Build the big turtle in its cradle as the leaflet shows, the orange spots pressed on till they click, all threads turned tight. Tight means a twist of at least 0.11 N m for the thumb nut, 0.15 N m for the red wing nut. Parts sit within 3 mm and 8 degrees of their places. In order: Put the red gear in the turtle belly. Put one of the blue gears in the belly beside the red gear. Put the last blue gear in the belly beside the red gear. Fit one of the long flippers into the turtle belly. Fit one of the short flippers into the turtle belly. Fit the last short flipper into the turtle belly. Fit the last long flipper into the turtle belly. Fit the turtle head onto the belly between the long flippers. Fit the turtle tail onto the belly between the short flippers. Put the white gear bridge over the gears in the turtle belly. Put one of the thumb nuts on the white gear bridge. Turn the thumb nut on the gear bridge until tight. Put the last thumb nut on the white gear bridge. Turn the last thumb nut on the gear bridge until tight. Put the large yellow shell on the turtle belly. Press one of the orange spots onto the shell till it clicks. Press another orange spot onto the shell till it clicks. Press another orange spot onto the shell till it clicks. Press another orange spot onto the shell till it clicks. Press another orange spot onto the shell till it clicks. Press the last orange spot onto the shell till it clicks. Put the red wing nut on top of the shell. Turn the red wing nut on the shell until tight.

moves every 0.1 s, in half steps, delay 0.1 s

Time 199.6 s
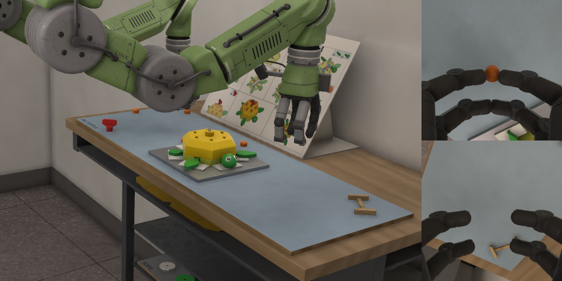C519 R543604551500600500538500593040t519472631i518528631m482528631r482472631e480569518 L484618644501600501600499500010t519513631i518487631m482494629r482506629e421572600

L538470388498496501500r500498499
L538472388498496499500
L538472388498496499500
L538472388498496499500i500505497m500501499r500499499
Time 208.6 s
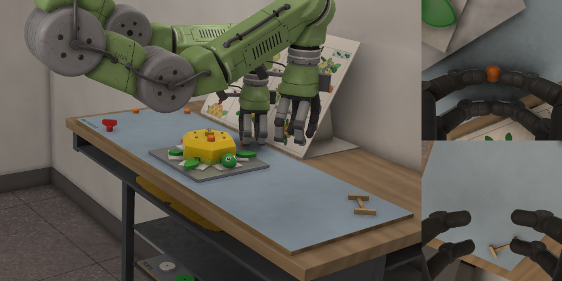C519 R543604551500600500538500593040t519472631i518528631m482528631r482472631e480569518 L529633629500600500493500600011t518514630i518487631m482494627r482506628e455564604

L495466496500502500500
L489444478500510500500
L481432455500520500500t500493496i500511494m500504498r500496498
L473432434500528500500
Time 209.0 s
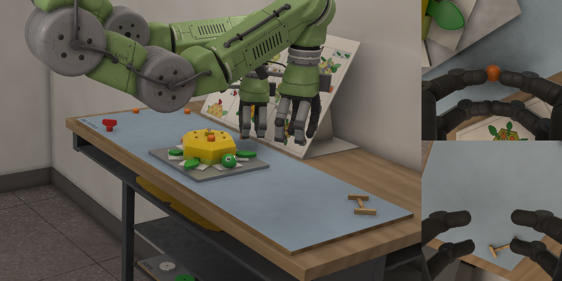C519 R544604551500600500538500593040t519472631i518528631m482528631r482472631e480569518 L527624626501600500498500600010t518514631i518488631m482494627r482506628e452566601

L468440420499534502500i500510494
L466450414499536502500m500503498r500497498
L465458411499538502500m500503499
L463480411499540502500
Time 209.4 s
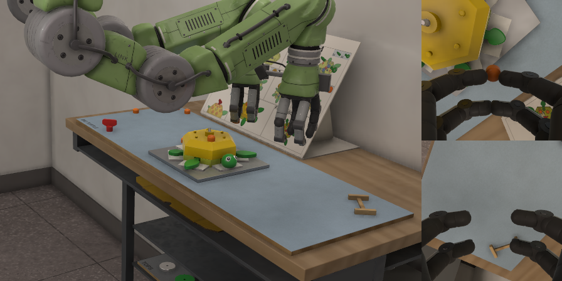C519 R543604551500600500538500593040t519472631i518528631m482528631r482472631e480569518 L521613611501600500520499598010t518514631i518488631m482494627r482506628e447569595

L467504418499536502500r500497499
L477522448499524504500
L489528480
L497520495
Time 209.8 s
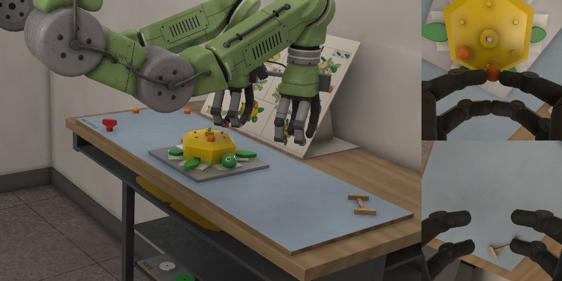C519 R543604551500600500538500593040t519472631i518528631m482528631r482472631e480569518 L515613595501600501543499590010t518514631i518488631m482494628r482506628e441573588

hold
Lt501494497i500509495m500502499
Lr500498499
hold
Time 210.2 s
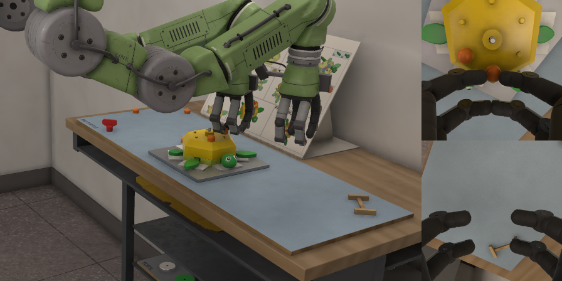C519 R544604551500600500538500593040t519472631i518528631m482528631r482472631e480569518 L515616595500600500544500590010t518514631i518488631m482494628r482506628e441573588

L498502499
L498506499
L498508499
L498508499
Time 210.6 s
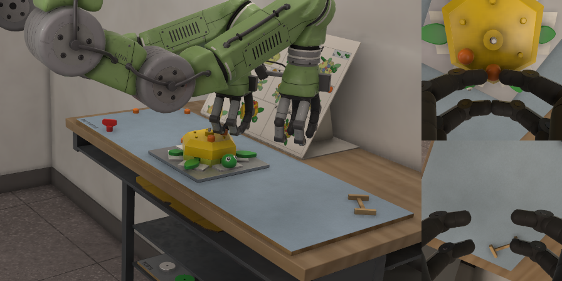C519 R543604551500600500538500593040t519472631i518528631m482528631r482472631e480569518 L515616594500600500544500590010t519514631i518488631m482494628r482506628e441574588

L498508499
L496510499
L496510499
L496514499
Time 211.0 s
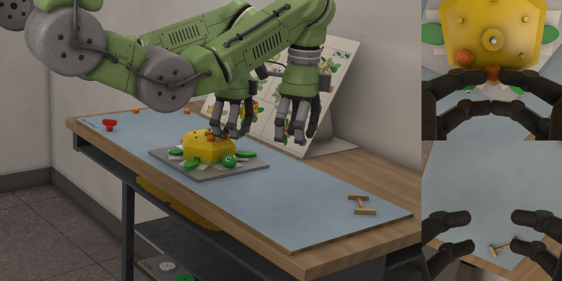C519 R543604551500600500538500593040t519472631i518528631m482528631r482472631e480569518 L515618594500600500544500590011t519514631i518488631m482494628r482506628e440574588

L496518501t499493496i500511495m500504498r500496498
L496518501t499492496i500512494m500505497r500495497
L496516499
L496516499
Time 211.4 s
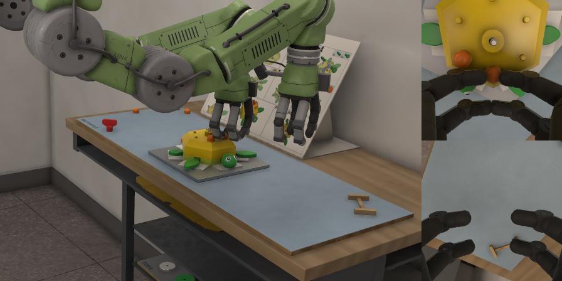C519 R543604551500600500538500593040t519472631i518528631m482528631r482472631e480569518 L515619594500600500543500590011t518514629i518487630m482494628r482506628e440575588

hold
hold
L496506499t500496498i500507498m500503498r500497498
L496500499t500500501i500501500m500501500r500499500
L496496499t500501500i500499500m500499500r500501500
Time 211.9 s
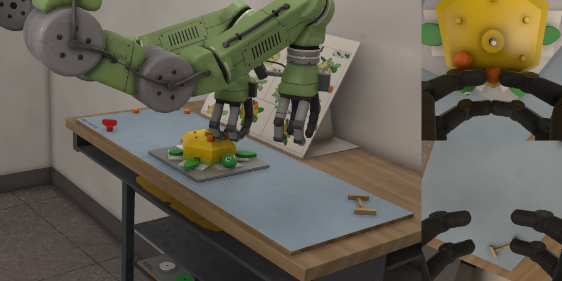C519 R543604551500600500538500593040t519472631i518528631m482528631r482472631e480569518 L515619594500600500543500590011t518514630i518487630m482494628r482506628e441575588

L496490499t500502500i500498500m500498500r500502500
L496476501501498498500t500503500i500497500m500497500r500503500
L494462507501490498500t500504500i500496500m500495500r500505500
L484458527500458500500t500504500i500495500m500490501r500510501
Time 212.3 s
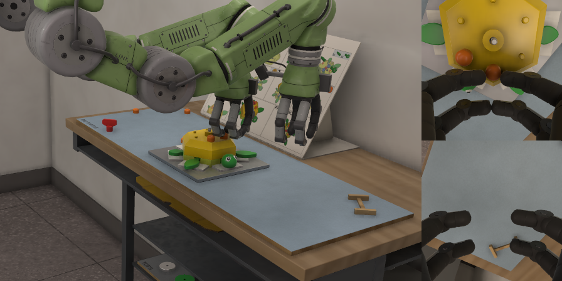C519 R544604551500600500538500593040t519472631i518528631m482528631r482472631e480569518 L515616595500600500542499591016t518517630i518485630m482491628r482509628e440573588

L476464549500426500500t500502501i500496501m500491502r500509502
L468482562498408499500m500493502r500507502
L463502566498400499500
L460516568499398502500m500498501r500502501
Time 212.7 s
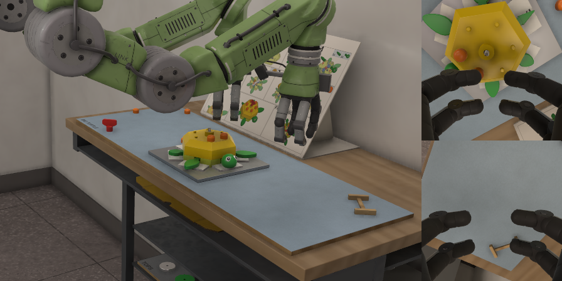C519 R544604551500600500538500593040t519472631i518528631m482528631r482472631e480569518 L511610603501600500496500600022t518520630i518481630m482483630r482517630e438573591

L457524565499400502500
L456524560500402500500
L455524558500402500500
L453524557499400502500
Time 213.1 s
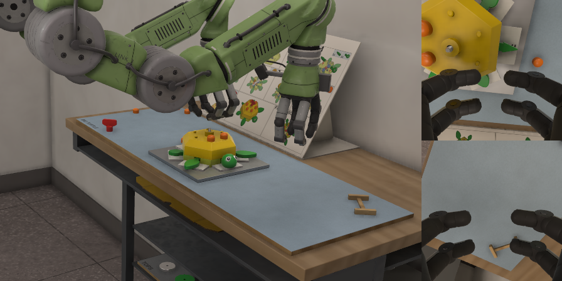C519 R544604551500600500538500593040t519472631i518528631m482528631r482472631e480569518 L502614618501600500428501570023t518520631i518481631m482481630r482519631e433579596

L451526555499400502500
L451526551502402501500
L452528545502408501500
L466528532500434500500
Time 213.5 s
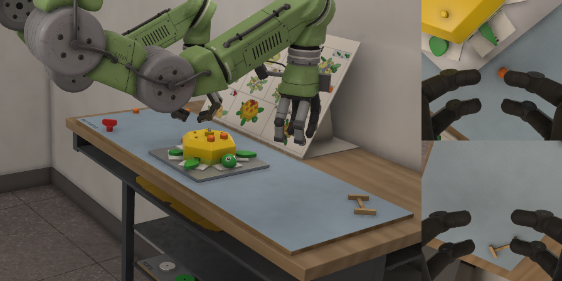C519 R543604551500600500538500593040t519472631i518528631m482528631r482472631e480569518 L492620630501600500400501501023t518520631i518481631m482481630r482519631e426585599

L481526517500462500500
L492516506502484501500
hold
L499498498500500500500
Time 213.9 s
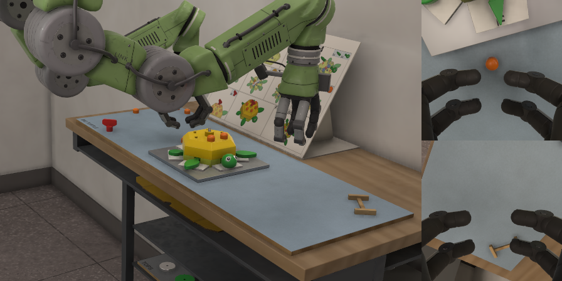C519 R543604551500600500538500593040t519472631i518528631m482528631r482472631e480569518 L487626635500600500406500467023t518520631i518481631m482481630r482519631e423587599

hold
hold
L498510499
L498522499
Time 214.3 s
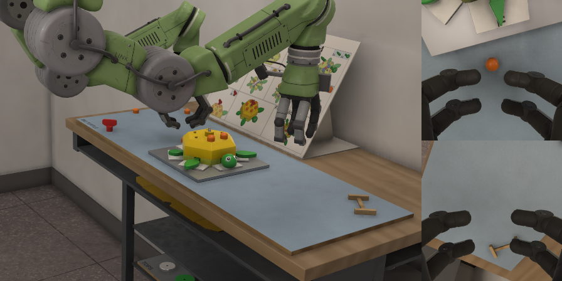C519 R543604551500600500538500593040t519472631i518528631m482528631r482472631e480569518 L487626635500600500406500467023t518520631i518481631m482481630r482519631e423587599

L498528499
L498528499
L498520499
L497512497
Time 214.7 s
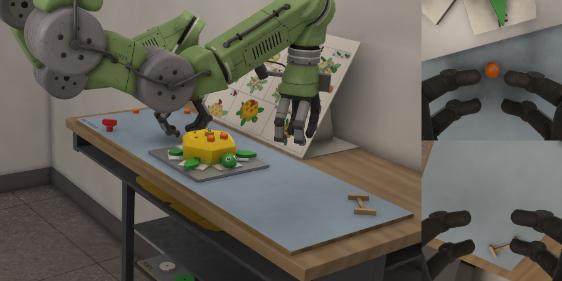C519 R543604551500600500538500593040t519472631i518528631m482528631r482472631e480569518 L487631635500600500406500467023t518520631i518481631m482481630r482519631e422588599

hold
L498500499
hold
hold
Lt500496500i500503500m500503500r500497500
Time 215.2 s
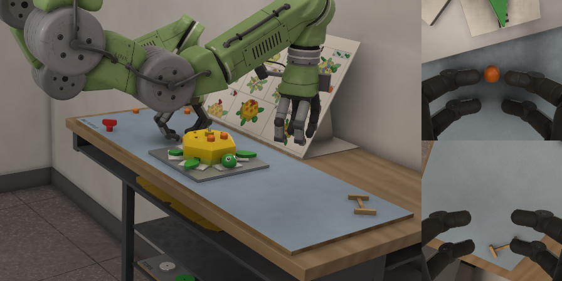C519 R543604551500600500538500593040t519472631i518528631m482528631r482472631e480569518 L487633635500600500405500467023t518520631i518481631m482481630r482519631e421588598

L498500499t500494500i500505500m500505500r500495500
Lr500495500
Lt500496500i500505500m500505500r500495500
Li500505500m500505500r500495500
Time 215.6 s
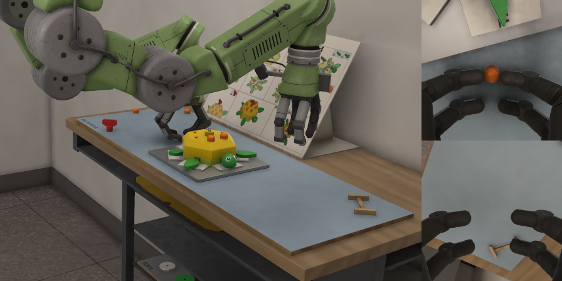C519 R543604551500600500538500593040t519472631i518528631m482528631r482472631e480569518 L487633635500600500405500467013t518514631i518485631m482485630r482515631e421588598

Lt500501499i500502499m500501499r500499499
Lt501499498i500505497m500504498r500496498
hold
Lt500496498i500505498m500504498r500495498
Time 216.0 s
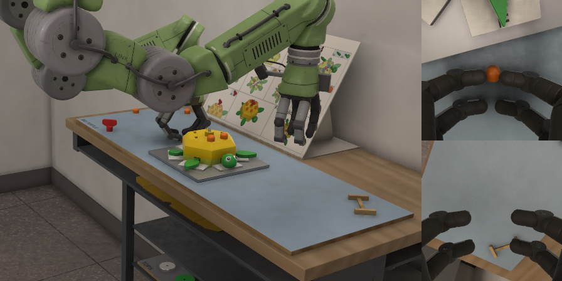C519 R543604551500600500538500593040t519472631i518528631m482528631r482472631e480569518 L487633635500600500406500467012t519515630i518487630m482490629r482510629e421588598

Li500506498m500503499
Lt500495498i500507497m500504498r500496498
Lt500494498i500508497m500504499r500496499
Lt500493497i500509496m500504498r500496498
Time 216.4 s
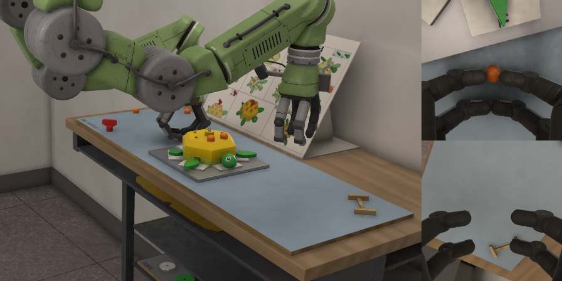C519 R543604551500600500538500593040t519472631i518528631m482528631r482472631e480569518 L487633635500600500406500467011t518514630i518487630m482493628r482507628e421588598

Li500510495m500504498r500496498
L498498499t500492496i500512494m500505497r500495497
L498486499
L501468496
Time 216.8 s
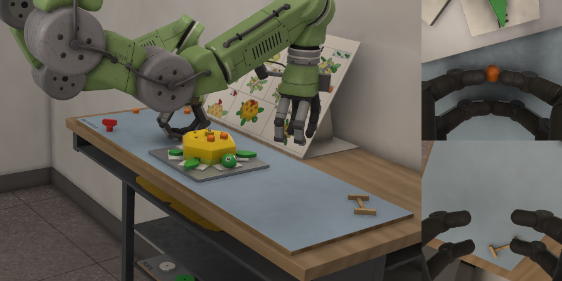C519 R543604551500600500538500593040t519472631i518528631m482528631r482472631e480569518 L487633634500600500406500467011t518514631i518487631m482493628r482506628e421588598

L508444486500506500500
L518428472500512500500m500505498
L532434453500516500500t500493496i500511494m500504498r500496498
L544448440500522500500
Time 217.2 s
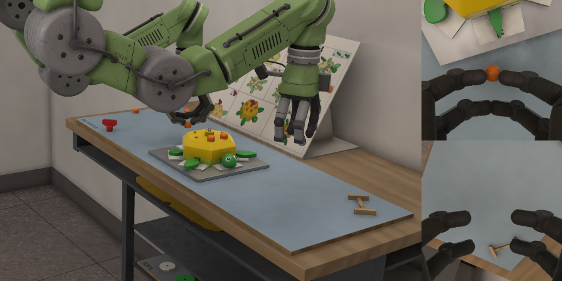C519 R543604551500600500538500593040t519472631i518528631m482528631r482472631e480569518 L491619629501600500403501474011t518514631i518487631m482494628r482506628e426585598

L549462429499526502500r500497498
L549474431500524500500i500510495m500503499
L535494450500518500500
L516510473498510499500t500494497r500497499
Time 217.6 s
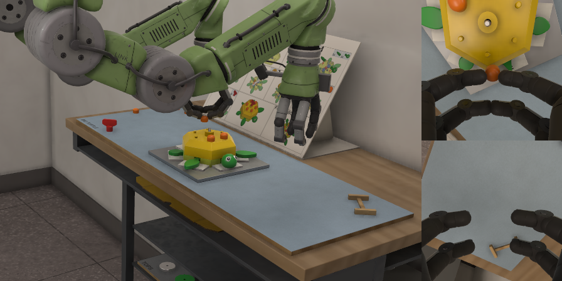C519 R543604551500600500538500593040t519472631i518528631m482528631r482472631e480569518 L500614616500600501401500490011t518514631i518487631m482493628r482506628e431579595

L505510491
hold
Li501509495
L496498499m500502499r500498499
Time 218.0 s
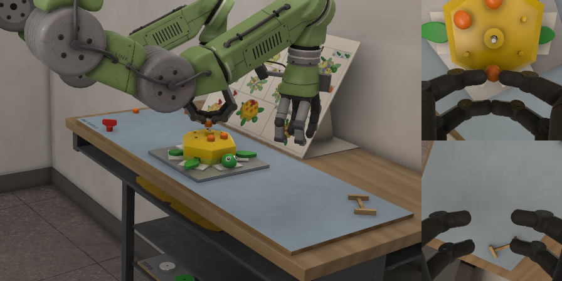C519 R543604551500600500538500593040t519472631i518528631m482528631r482472631e480569518 L502616614500600500400500493011t518514631i518487631m482493628r482506628e432580594

Li501508496
L496502499t500495497i501508496
L494504498i501508496
L496506499i501508496
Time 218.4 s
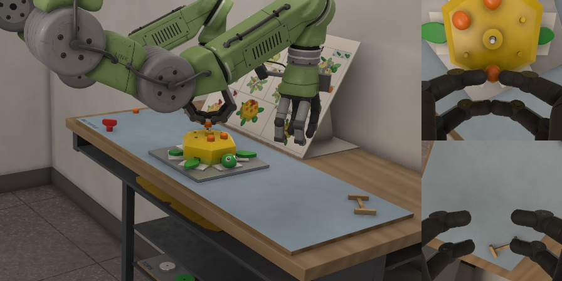C519 R544604551500600500538500593040t519472631i518528631m482528631r482472631e480569518 L502616614500600500400500493011t518514631i518487631m482493628r482506628e432580594

L498508499
L498510499
L498510499
L498510499
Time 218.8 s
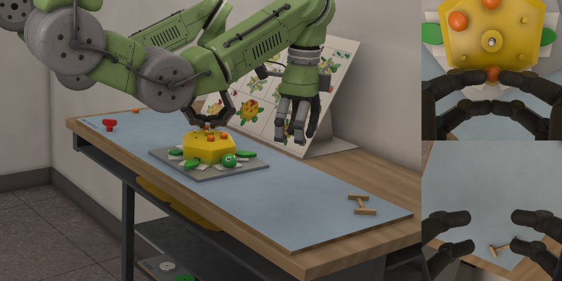C519 R543604551500600500538500593040t519472631i518528631m482528631r482472631e480569518 L502618613500600500400500493011t518514631i518487631m482493628r482506628e431581594

L496514499t500494497i501509496
L496518499t500493497i501510496m500504498r500496498
L496520499t500492497i501512495m500505497r500495497
Lt500491496i500512494m500506496r500494496
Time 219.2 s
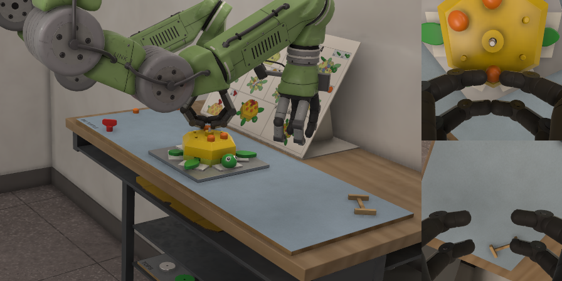C519 R543604551500600500538500593040t519472631i518528631m482528631r482472631e480569518 L502619614501600499400501493011t518515630i518487630m482494628r482506628e431582594

hold
Lt500491497
hold
Lt500493498i500510496m500504497r500496497
L496508499t500498499i500504499m500502499r500498499
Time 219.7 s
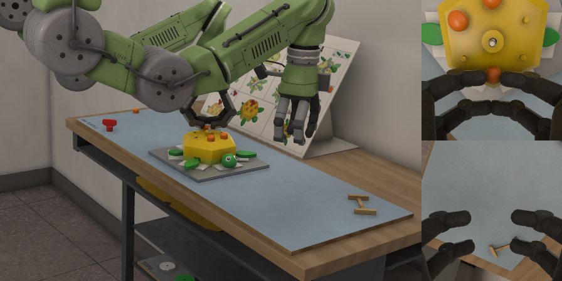C519 R543604551500600500538500593040t519472631i518528631m482528631r482472631e480569518 L502619614501600499400501493012t518515629i518487629m482494628r482506628e432582594

L496502499t500501500i500500501m500499500r500501500
L496498499t500502500i500499500
L494492498t500502500i500497500m500498500r500502500
L494476500t500503500i500496500m500497500r500503500
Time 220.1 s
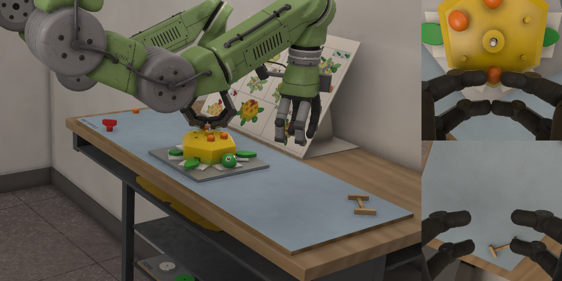C519 R544604551500600500538500593040t519472631i518528631m482528631r482472631e480569518 L502619614500600499400500493013t518516629i518487629m482492628r482507628e432582594

L489464509t500505501i500494501m500491501r500509501
L469466543t500503501i500496501m500490502r500510502
L449476579t500501501i500497501r500509502
L440494595t500499501m500495501
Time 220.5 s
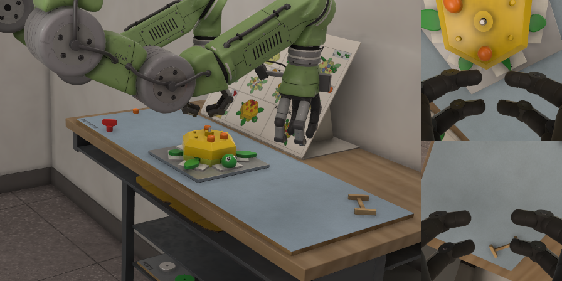C519 R544604551500600500538500593040t519472631i518528631m482528631r482472631e480569518 L497613620501600500400501493022t518520630i518482630m482484629r482515629e430579595

L437510599
L437518599
L438520597m500499501
L438520597
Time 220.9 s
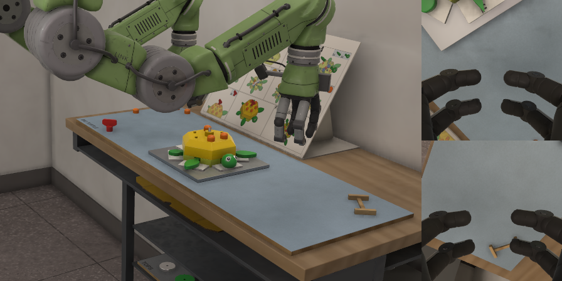C519 R543604551500600500538500593040t519472631i518528631m482528631r482472631e480569518 L484615642501600499400501493022t518519630i518481630m482481630r482519630e424579602

L438520597
L438520597
L438520595
L438520595
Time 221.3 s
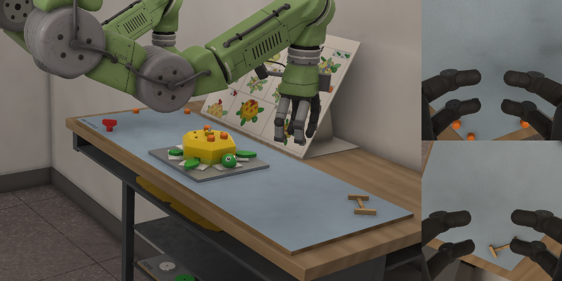C519 R543604551500600500538500593040t519472631i518528631m482528631r482472631e480569518 L470620666500600499400500493022t518519630i518481630m482480631r482519630e420580612

L438518597
L439518597
L441518591
L456514569
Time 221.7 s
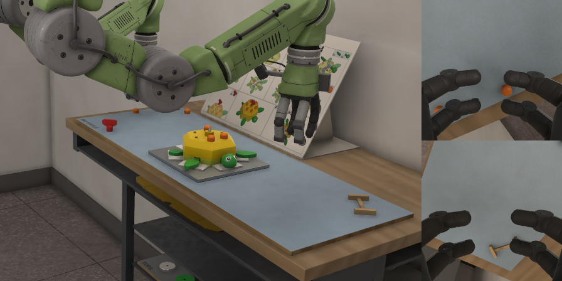C519 R543604551500600500538500593040t519472631i518528631m482528631r482472631e480569518 L457625687500600499400500493022t518519630i518481630m482480631r482519630e418577623

L472508542
L487500517
L495498503
hold
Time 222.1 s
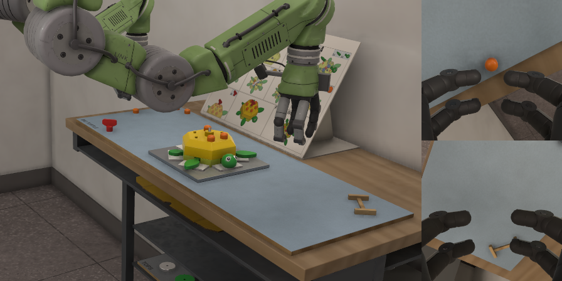C519 R543604552500600500538500593040t519472631i518528631m482528631r482472631e480569518 L453626693500600499400500493022t518519630i518481630m482480631r482519630e417576626

hold
L501498498
hold
L502498499
L503498497
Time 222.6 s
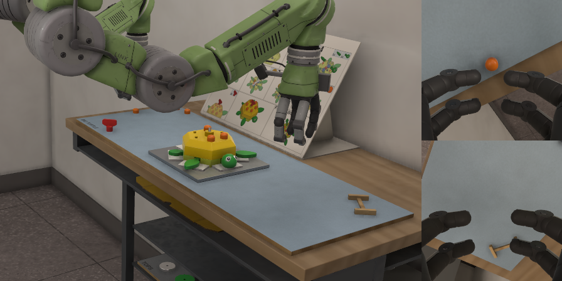C519 R543604552500600500538500593040t519472631i518528631m482528631r482472631e480569518 L453626693500600500400500493022t518519630i518481630m482480631r482519630e417576626

hold
hold
hold
L498510499
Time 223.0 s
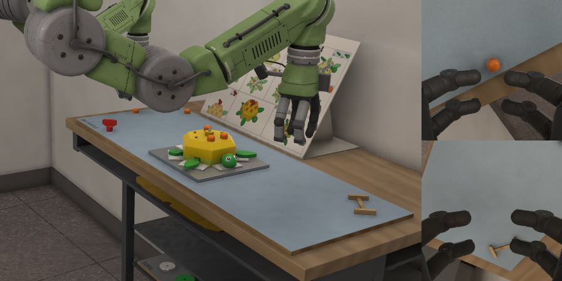C519 R543604551500600500538500593040t519472631i518528631m482528631r482472631e480569518 L453626693500600500400500493022t518519630i518481630m482480631r482519630e417576626

L498520499
L499526498
L499526498
L499520498
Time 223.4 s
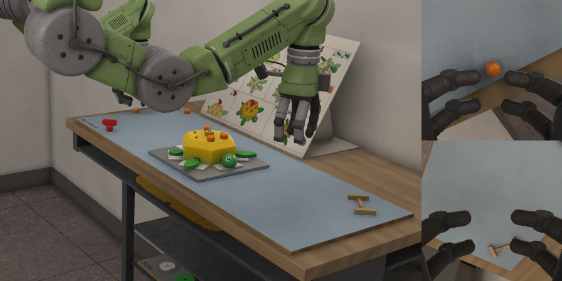C519 R543604552500600500538500593040t519472631i518528631m482528631r482472631e480569518 L453631693500600499400500493022t518519630i518481630m482480631r482519630e417577626

L499512498
hold
L499500498
hold
hold
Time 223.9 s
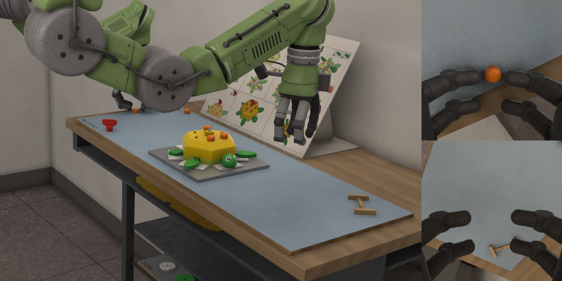C519 R543604551500600500538500593040t519472631i518528631m482528631r482472631e480569518 L453633693500600500400500493022t518519630i518481630m482480631r482519630e417578625

Lt500497500i500502500m500503500r500498500
Lt500495500i500504500m500505500r500496500
Lm500505500r500496500
Lt500496500i500504500m500505499r500496500
Lt500497500i500504500m500505499r500496500
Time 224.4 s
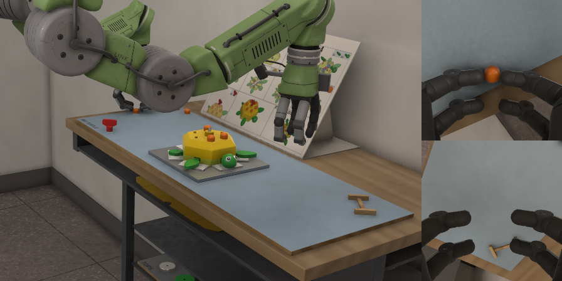C519 R543604552500600500538500593040t519472631i518528631m482528631r482472631e480569518 L453633693500600500400500493014t518515630i518484630m482485631r482515630e417578625

Li500504500m500505500r500496500
Lt500501499i500501499m500501499r500499499
Lt500499498i500505497m500503498r500497498
hold
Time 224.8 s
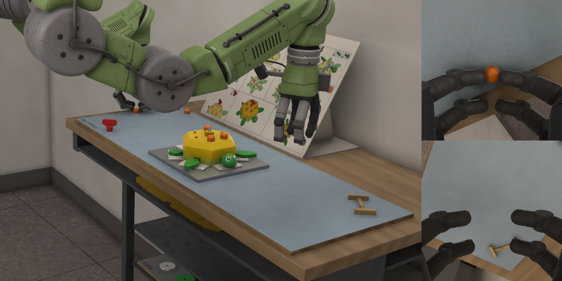C519 R543604551500600500538500593040t519472631i518528631m482528631r482472631e480569518 L453633693500600500400500493012t518514630i518487630m482489629r482512629e417578625

Lt500496499m500504499r500496499
Li500505499m500504499r500496499
Lt500495498i500506498m500504499r500496499
Lt500494497i500508496m500504498r500496498
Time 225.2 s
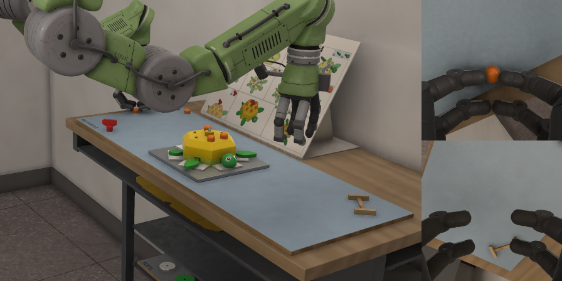C519 R543604551500600500538500593040t519472631i518528631m482528631r482472631e480569518 L453633693500600500400500493011t518514630i518487630m482493628r482508628e417578625

Lt500493497i500510495m500504498r500496498
L501496498i500511495m500505498r500495498
L501482496502502501500t500492496i500512494
L508468488502506501500i500513493m500506497r500494497
L531462455500516500500
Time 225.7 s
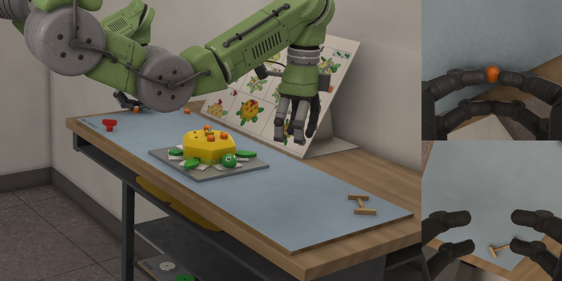C519 R543604552500600500538500593040t519472631i518528631m482528631r482472631e480569518 L453632693500600500400500493010t518513631i518487631m482494628r482507628e417578625

L555462422500526500500i500511495m500504498r500495498
L568468407500532500500t501493496r500496498
L571474402498534499500i500510495m500503498r500497498
L571476402498536501500t500494497m500503499r500497499
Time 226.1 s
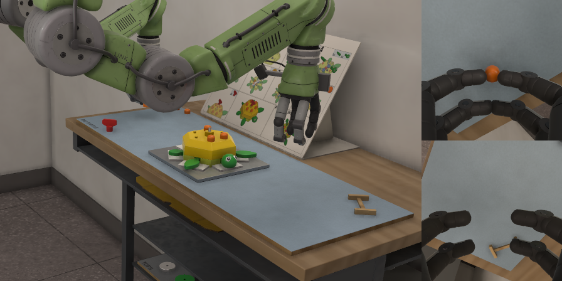C519 R543604551500600500538500593040t519472631i518528631m482528631r482472631e480569518 L466624676500600501401500514010t518513631i518487631m482494628r482507628e420579615

L571478404499536502500t500495497i500509495m500502499r500498499
L571478402498534499500
L569478401498534499500i500508496m500501499r500499499
L569478401498536499500
